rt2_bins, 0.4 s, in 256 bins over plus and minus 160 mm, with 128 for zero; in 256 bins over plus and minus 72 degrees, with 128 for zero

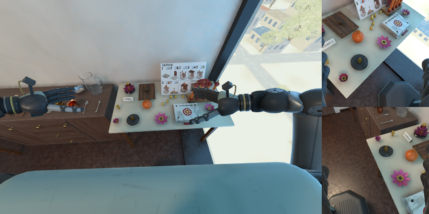R 368 -160 473, 27 85 -45, 96 -29 2, 126, tips 0 -75 145, 23 74 147, 0 74 147, -23 74 147. L 418 363 467, 50 -69 -52, -75 -65 14, 126, tips 0 76 145, 23 -74 147, 0 -74 147, -23 -74 147. Base. Camera 115 -11 839, 57 -1 -82, -3 -100 -1

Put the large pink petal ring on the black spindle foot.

0 132 132 127 128 128 128 0 128 128 128 128 128 128 128 128 128 128 128 128 132 132 126 128 128 128 0 128 128 128 128 128 128 128 128 128 128 128 128 179 183 134
